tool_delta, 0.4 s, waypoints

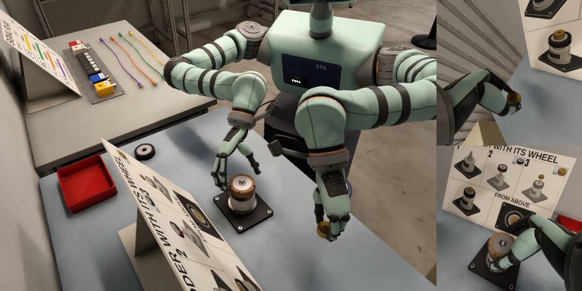R 18 523 489, 28 84 -46, -86 0 -51, 76, tips 13 -5 104, 18 83 105, 4 84 105. L 158 487 326, 0 100 0, -23 0 97, 13, tips 13 -21 104, 12 -56 106, 6 -37 53. Base. Camera 619, -4 65 76, 100 6 0

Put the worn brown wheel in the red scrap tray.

R500500513500501500499t500500500i500500501m500501500 L500500500500500500487t501486496i502514496m500500500
